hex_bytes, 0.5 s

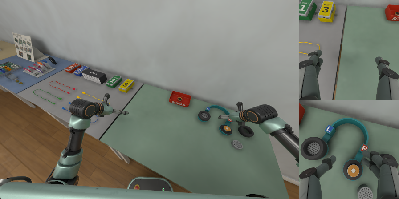R 504 569 349, 13 88 45, 99 -7 -15, 63, tips 0 -41 145, 12 39 146, -12 40 146. L -210 510 381, 24 78 57, 92 0 -39, 126, tips 0 75 145, 12 -74 147, -12 -74 147. Base. Camera 1461, 0 74 67, 100 0 0

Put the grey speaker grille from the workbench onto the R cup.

8107EC80F7F18477DB7E3800800800800800800800800800800800800800800800000800800800800800800800800800800800800
